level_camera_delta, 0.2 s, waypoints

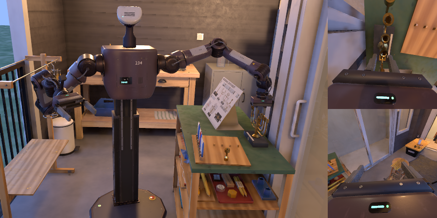R -312 401 1063, 73 34 -59, -62 -3 -78, 110. L 581 570 1569, 1 100 -1, -100 1 -4, 32. Base. Camera 725, 1 33 95, 100 -4 0

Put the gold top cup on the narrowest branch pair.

R500500500 L496460496500495500500 B500500500
